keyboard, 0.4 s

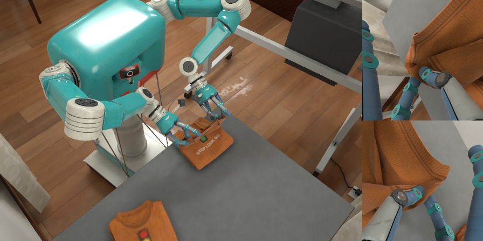R 20 947 600, 74 53 -42, -48 -2 -88, 0, tips 0 -5 124, 75 0 122, 0 8 125, -75 0 122. L 140 943 702, 55 55 -63, -80 12 -59, 0, tips 0 3 124, 83 0 119, 0 -9 126, -75 0 122. Base. Camera 1841, 0 81 59, 100 0 0

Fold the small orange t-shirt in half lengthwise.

R> d5 r2 s5 k1 l1 x1 L> d5 r2 s6 k1 l1
